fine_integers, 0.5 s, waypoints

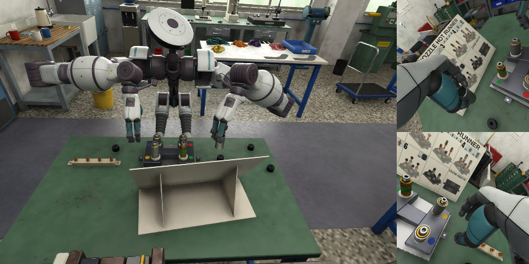R 649 -142 144, 0 0 -100, 100 0 0, 44, tips 21 26 153, 34 90 154, 9 90 154. L 715 205 192, 0 0 -100, -87 50 0, 26, tips 21 -35 153, 34 -80 154, 9 -83 154. Base. Camera 1422 32 717, -81 9 -58, 7 100 6
64923,-14189,14401,22253,22154,46,4414,2145,2571,15333,3361,9043,15419,860,9009,15443,71455,20499,19241,-15692,27169,52,2600,2150,-3515,15314,3359,-8040,15411,879,-8270,15439,0,0,0

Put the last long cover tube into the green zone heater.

64915,-14216,14359,22198,22207,40,4428,2158,2571,15335,3363,9050,15417,856,8946,15439,69411,5714,21166,-15684,27192,-43,1148,2266,-5416,14804,3210,-7192,15157,863,-7302,15074,-10,16,3
